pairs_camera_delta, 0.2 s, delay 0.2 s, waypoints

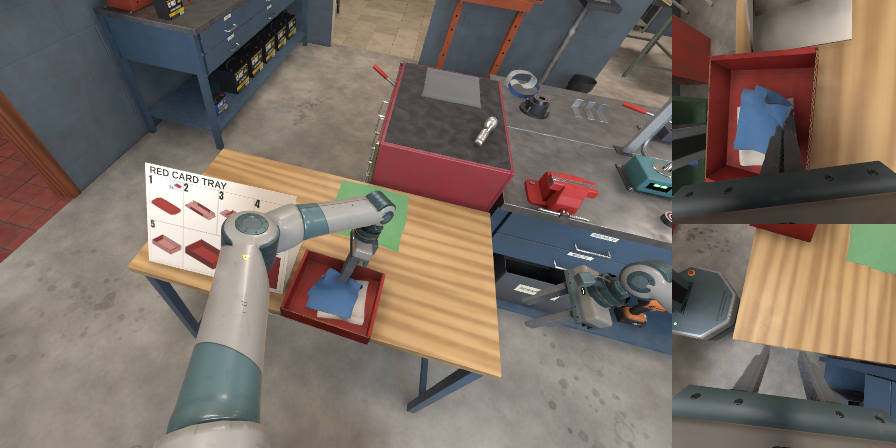R 501 227 800, -38 47 80, 25 -78 58, 52. L 22 159 921, -32 76 56, 5 -57 82, 3. Base. Camera 1650, 8 -62 -78

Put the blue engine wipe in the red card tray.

R: position x=-1 y=+0 z=+0 rotation rx=+0.8 ry=+0.4 rz=+0.0 | L: position x=+1 y=+5 z=+5 grip=+20 | base forward=+0 left=+0 turn_left=+0.0
